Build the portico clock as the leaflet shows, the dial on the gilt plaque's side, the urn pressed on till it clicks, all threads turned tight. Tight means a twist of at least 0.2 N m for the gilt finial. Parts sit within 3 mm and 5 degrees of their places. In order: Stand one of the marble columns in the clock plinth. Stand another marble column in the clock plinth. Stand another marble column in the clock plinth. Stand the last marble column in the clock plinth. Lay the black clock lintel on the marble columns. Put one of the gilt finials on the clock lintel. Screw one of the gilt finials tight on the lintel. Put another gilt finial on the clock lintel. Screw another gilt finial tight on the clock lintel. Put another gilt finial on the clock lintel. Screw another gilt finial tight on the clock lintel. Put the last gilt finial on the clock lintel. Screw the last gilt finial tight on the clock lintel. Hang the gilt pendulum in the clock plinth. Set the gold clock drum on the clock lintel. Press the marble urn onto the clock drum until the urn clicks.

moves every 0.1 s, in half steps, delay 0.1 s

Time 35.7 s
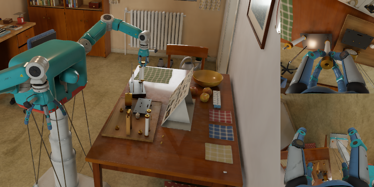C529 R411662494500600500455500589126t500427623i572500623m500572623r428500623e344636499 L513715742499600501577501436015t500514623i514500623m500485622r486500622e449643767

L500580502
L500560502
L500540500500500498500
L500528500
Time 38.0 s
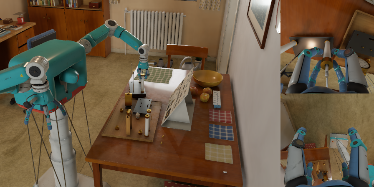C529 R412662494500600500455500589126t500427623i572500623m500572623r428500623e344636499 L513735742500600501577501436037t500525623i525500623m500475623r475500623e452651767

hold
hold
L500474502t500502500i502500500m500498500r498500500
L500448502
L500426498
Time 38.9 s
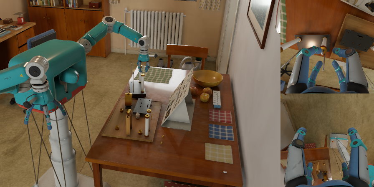C529 R411662494500600500455500589126t500427623i572500623m500572623r428500623e344636499 L513718734500600500575500434041t500527623i527500623m500472623r472500623e451646766

L506506382500508500500
L505510378500508500500
L505510378500508500500
L505510378500508500500
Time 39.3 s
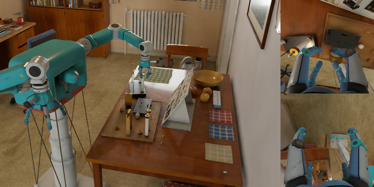C529 R411662494500600500455500589126t500427623i572500623m500572623r428500623e344636499 L515720708500600501571501430041t500527623i527500623m500472623r472500623e465658758

L504510380500510500500
L504510380498510500500e559538428
L503510378498508498500
L505510378500508498500
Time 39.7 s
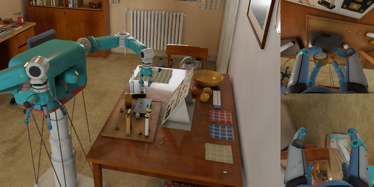C529 R412662494500600500455500589126t500427623i572500623m500572623r428500623e344636499 L517723681500600500567500425041t500527623i527500623m500472623r472500623e478668743

L506510380500508500500
L504510380498508500500
L504510380498508498500
L504510380500510498500
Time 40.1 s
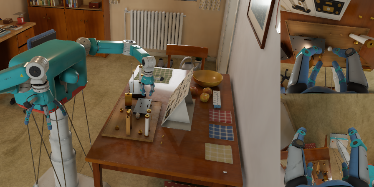C529 R412662494500600500455500589126t500427623i572500623m500572623r428500623e344636499 L519725655500600500562500422041t500527623i527500623m500472623r472500623e488674721

L504510382500508500500
L504508392498508500500
L503506410498506498500
L502502438500504498500
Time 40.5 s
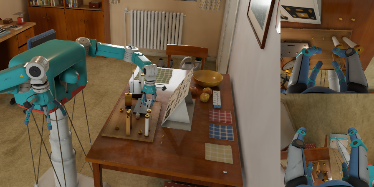C529 R412662494500600500455500589126t500427623i572500623m500572623r428500623e344636499 L520728632499600500557500418041t500527623i527500623m500472623r472500623e490676698

L501500462
L499498482498502498500
hold
hold
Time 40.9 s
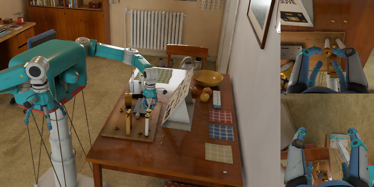C529 R412662494500600500455500589126t500427623i572500623m500572623r428500623e344636499 L520728626500600499556500417041t500527623i527500623m500472623r472500623e490675693

L498498502500500500500
L498500500
L498516502
L496532502502500500500
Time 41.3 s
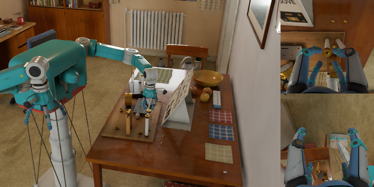C529 R412662494500600500455500589126t500427623i572500623m500572623r428500623e344636499 L520730626500600499556500417041t500527623i527500623m500472623r472500623e490676693

L494538502
L496534500
L498530500
L500528502
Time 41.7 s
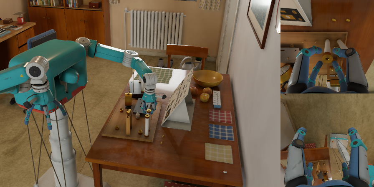C529 R412662494500600500455500589126t500427623i572500623m500572623r428500623e344636499 L520738626500600500556500417041t500527623i527500623m500472623r472500623e489680692

L498516502
L498504500
hold
Lt500497500i496500500m500503500r504500500
Lt500489500i488500500m500511500r512500500
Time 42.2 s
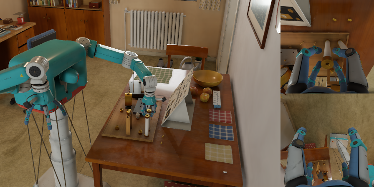C529 R412662494500600500455500589126t500427623i572500623m500572623r428500623e344636499 L520740627500600500556500417041t500527623i527500623m500472623r472500623e489681692

hold
Lt500489500i489500500m500511500r511500500
Lt500498499i495500498m500504498r505500498
Lt500494497i489500495m500510496r511500495
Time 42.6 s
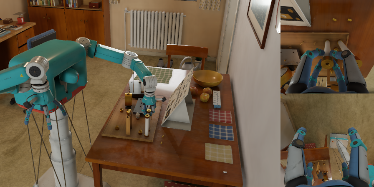C529 R412662494500600500455500589126t500427623i572500623m500572623r428500623e344636499 L520740626500600500556500417019t500516623i516500624m500483623r484500623e489681692

Lt500489494i483500490m500516491r517500490
Lt500487494i481500490m500518491r519500490
hold
Li482500490
hold
Lt500489494
hold
L498490500
L498468500
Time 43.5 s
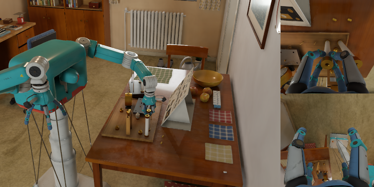C529 R412662494500600500455500589126t500427623i572500623m500572623r428500623e344636499 L520741627500600500556500417015t500514622i514500622m500486622r486500622e489681692

L500442502
L500420502
L498412508500498500500
L491416534500492500500
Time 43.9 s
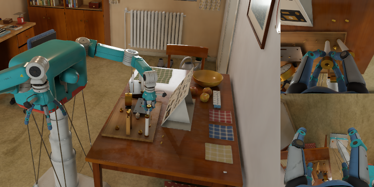C529 R412662494500600500455500589126t500427623i572500623m500572623r428500623e344636499 L520728627500600500556500417015t500514622i514500622m500486622r486500622e491674693

L487426569500484500500
L484438597500476500500
L480446611500472502500
L478448615500470502500
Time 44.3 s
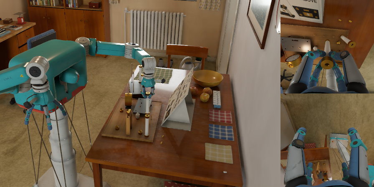C529 R412662494500600500455500589126t500427623i572500623m500572623r428500623e344636499 L517714642500600500567500426015t500514622i514500622m500486622r486500622e490668713

L478446617500470502500
L478446617500472500500
L478448619502472500500
L478450619502470502500
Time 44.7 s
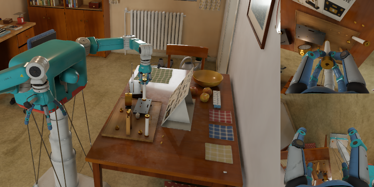C529 R412662494500600500455500589126t500427623i572500623m500572623r428500623e344636499 L512703667501600500581499442015t500514622i514500622m500486622r486500622e483661736

L478452617500470502500
L478456619500470502500
L476460621500470500500
L476462621500470500500
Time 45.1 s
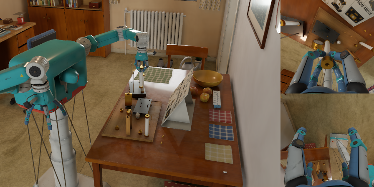C529 R412662494500600500455500589126t500427623i572500623m500572623r428500623e344636499 L507694693500600500592500461015t500514622i514500622m500486622r486500622e466651756

L478464621500470500500
L479468623500470502500
L479472623500468502500
L477476623502468500500
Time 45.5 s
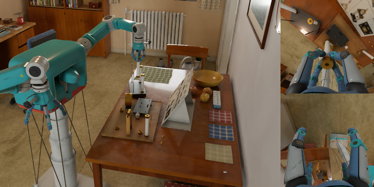C529 R412662494500600500455500589126t500427623i572500623m500572623r428500623e344636499 L502687719500600499599500483015t500514622i514500622m500486622r486500622e444636766

L477478625502468500500
L477482625500468500500
L479484625500470500500e436466498
L479484627502470500500
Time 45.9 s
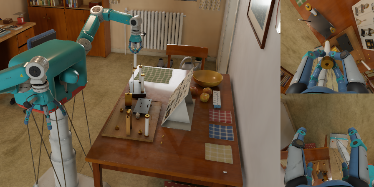C529 R411662494500600500455500589126t500427623i572500623m500572623r428500623e344636499 L497684746500600499600500507015t500514622i514500622m500486622r486500622e426624767

L479486625502468500500
L476494617500468500500
L480502605500472500500
L488520566502484500500
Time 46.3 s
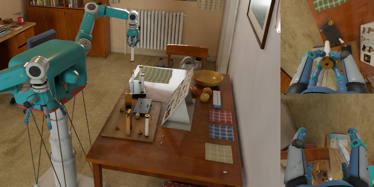C529 R411662494500600500455500589126t500427623i572500623m500572623r428500623e344636499 L492682772500600499595500530015t500514622i514500622m500486622r486500622e420621766

L495536528
L498526506
hold
L498498498
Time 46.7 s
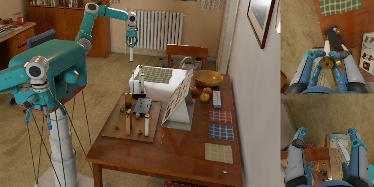C529 R412662494500600500455500589126t500427623i572500623m500572623r428500623e344636499 L491688778500600500594500534015t500514622i514500622m500486622r486500622e421622766

hold
hold
L500500504
L502502506
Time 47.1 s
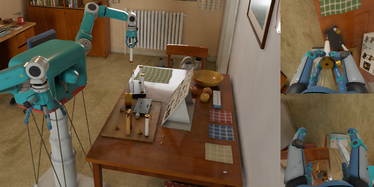C529 R412662494500600500455500589126t500427623i572500623m500572623r428500623e344636499 L491688778500600500594500534015t500514622i514500622m500486622r486500622e421622766

L502504508
L502506508
L502504508
L504504508
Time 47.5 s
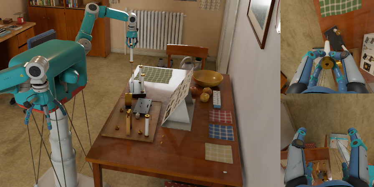C529 R412662494500600500455500589126t500427623i572500623m500572623r428500623e344636499 L491690780500600500594500534015t500514622i514500622m500486622r486500622e422623766

L502506506
L500508502498500500500
L498508500
L498506500
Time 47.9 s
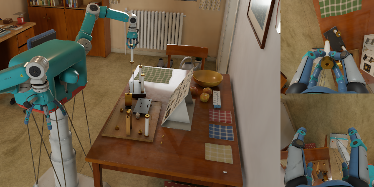C529 R412662494500600500455500589126t500427623i572500623m500572623r428500623e344636499 L492692781500600499594501534015t500514622i514500622m500486622r486500622e423623767

L498508500
L500506500
hold
hold
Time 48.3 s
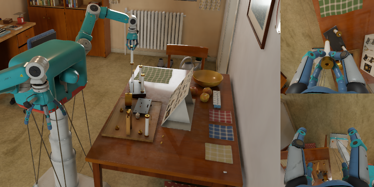C529 R412662494500600500455500589126t500427623i572500623m500572623r428500623e344636499 L492694781500600499594501534015t500514622i514500622m500486622r486500622e423624767

L498500500
L498518500
L498542500
L500566502
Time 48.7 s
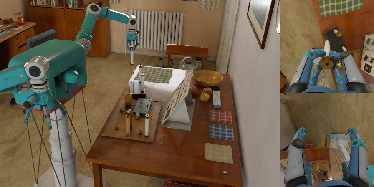C529 R411662494500600500455500589126t500427623i572500623m500572623r428500623e344636499 L492697781500600499594501534015t500514622i514500622m500486622r486500622e424624767

L500580502
L498588500
L498588500502500498500
L498584502
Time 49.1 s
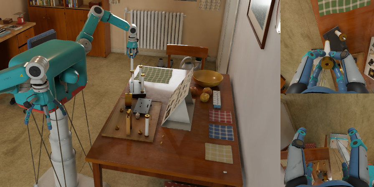C529 R412662494500600500455500589126t500427623i572500623m500572623r428500623e344636499 L492715781500600499594501534015t500514622i514500622m500486622r486500622e430629768

L498578502
L498560500
L500540500
L498526502
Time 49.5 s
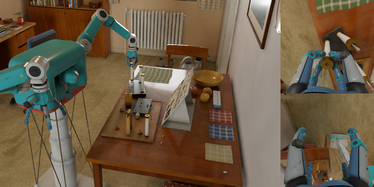C529 R412662494500600500455500589126t500427623i572500623m500572623r428500623e344636499 L492731781500600500594500534015t500514622i514500622m500486622r486500622e436634769

L498518502
hold
L500500500
hold
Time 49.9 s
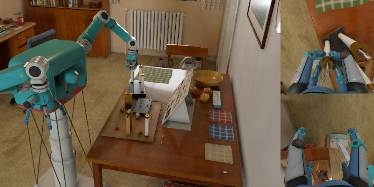C529 R412662494500600500455500589126t500427623i572500623m500572623r428500623e344636499 L492735781500600500594500534015t500514622i514500622m500486622r486500622e437635769

hold
L498498500t500494497i491500496m500509496r510500495
Lt500499500i499500500m500501500r501500500
Lt500502500i501500500m500499500r499500500
Lt500503500i503500500m500497500r497500500
Lt500504499i503500499m500496499r496500499
Lt500508500i509500500m500491500r491500500
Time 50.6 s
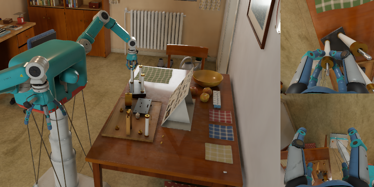C529 R411662494500600500455500589126t500427623i572500623m500572623r428500623e344636499 L492735781500600500594500534020t500517622i516500623m500483622r483500623e437635769

hold
Lt500506501m500494501
Lm500497501
Li502500500
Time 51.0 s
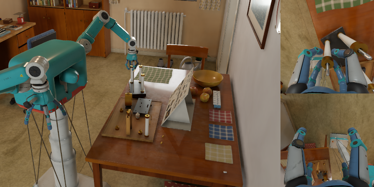C529 R411662494500600500455500589126t500427623i572500623m500572623r428500623e344636499 L492735781500600500594500534036t500525623i525500623m500475623r475500623e437635769

hold
hold
L500472502t500502500i502500500m500497500r497500500
L500444502i502500500
L500424500t500502500m500498500r498500500e466476501
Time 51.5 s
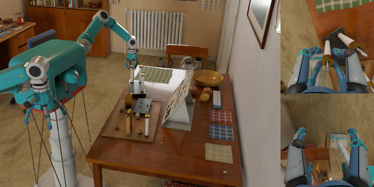C529 R412662494500600500455500589126t500427623i572500623m500572623r428500623e344636499 L492729781501600500594500534040t500527623i527500623m500473623r473500623e435633769

L500414498
L502404490
L503404476500504500500
L508438436500514500500
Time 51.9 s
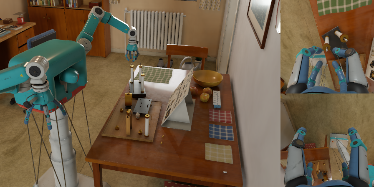C529 R411662494500600500455500589126t500427623i572500623m500572623r428500623e344636499 L492710779501600500594499533041t500527623i527500623m500473623r472500623e427627768

L512478399500524500500
L516502381498528502500
L518508379498528502500
L516510379500528500500
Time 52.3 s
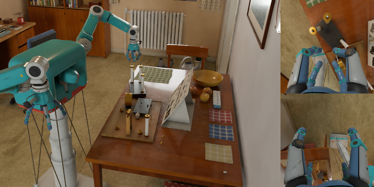C529 R412662494500600500455500589126t500427623i572500623m500572623r428500623e344636499 L496708755500600500599500514041t500527623i527500623m500473623r472500623e430628768

L515510377500528500500
L515510377498526500500
L518510379498526500500
L516510379500528500500
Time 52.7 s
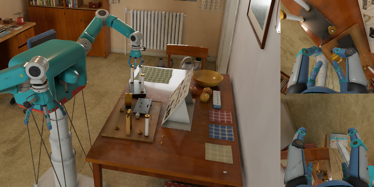C529 R411662494500600500455500589126t500427623i572500623m500572623r428500623e344636499 L500711729500600500600500494041t500527623i527500623m500473623r472500623e442636767

L516510379500528500500
L516510379500526500500
L516512379498526500500e588560451
L516512381498528500500e584552441
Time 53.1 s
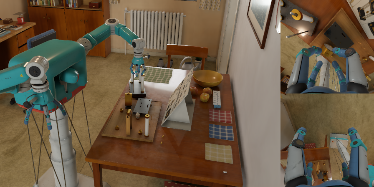C529 R412662494500600500455500589126t500427623i572500623m500572623r428500623e344636499 L504713703500600500597500474041t500527623i527500623m500473623r472500623e461650760

L516512381500528498500
L514514379500526498500
L514514379500526500500
L516516381500528500500
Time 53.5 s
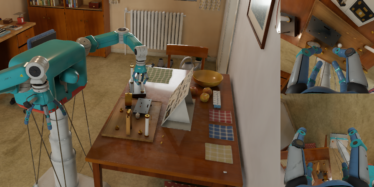C529 R412662494500600500455500589126t500427623i572500623m500572623r428500623e344636499 L508717677500600500589500455041t500527623i527500623m500473623r472500623e478661743

L516516381500528500500
L514516379500528498500
L514516379498526498500
L516516381498526500500
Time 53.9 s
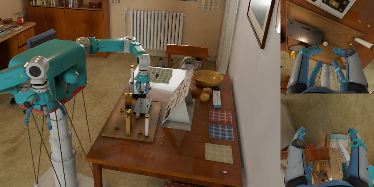C529 R412662494500600500455500589126t500427623i572500623m500572623r428500623e344636499 L512721650500600500578500438042t500527623i527500623m500473623r472500623e489668719

L516518381500526500500
L514516381500528498500
L514516385498526498500
L512512401498522498500
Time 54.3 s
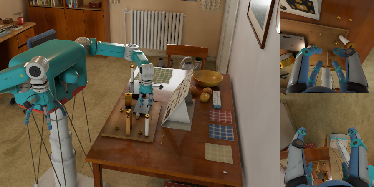C529 R412662494500600500455500589126t500427623i572500623m500572623r428500623e344636499 L516725625500600500564500423042t500527623i527500623m500473623r472500623e491671693

L509510424500518498500
L506506450500512498500
L503502470498506500500
L501498486498504500500
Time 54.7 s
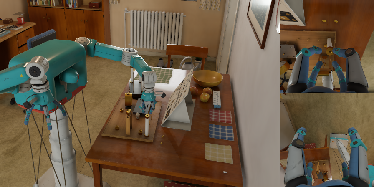C529 R412662494500600500455500589126t500427623i572500623m500572623r428500623e344636499 L517727613500600500557500418042t500527623i527500623m500473623r472500623e488671679

hold
L498498500500500498500
L498498502
hold
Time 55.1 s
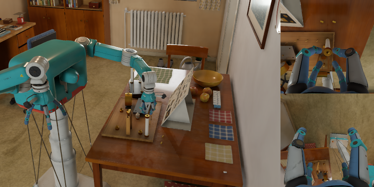C529 R412662494500600500455500589126t500427623i572500623m500572623r428500623e344636499 L518727612500600500556500417042t500527623i527500623m500473623r472500623e488671678

hold
hold
L496518500
L492536498
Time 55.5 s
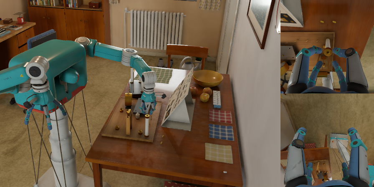C529 R412662494500600500455500589126t500427623i572500623m500572623r428500623e344636499 L518729612500600500556500417042t500527623i527500623m500473623r472500623e488672678

L492542498
L496536498
L498534500
L498528502
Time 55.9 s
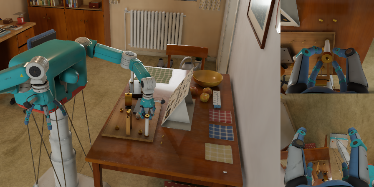C529 R412662494500600500455500589126t500427623i572500623m500572623r428500623e344636499 L517738612500600500556500417042t500527623i527500623m500473623r472500623e487677677

L498516502
hold
L498498500
Lt500496500i496500500m500504500r504500500
